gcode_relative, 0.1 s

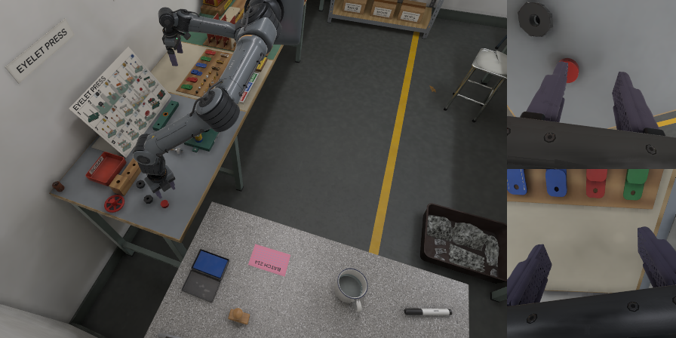R 517 -138 935, 0 0 -100, 0 100 0, 94. L 391 598 867, 8 -8 -99, -69 -73 0, 50. Base. Camera -63 1172 1919, 9 -55 -83, -99 -12 -4

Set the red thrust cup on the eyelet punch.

T2 G91 G1 X1.7 Y7.5 Z-1.7 A0.6 B0.8 C0.1 S50.0
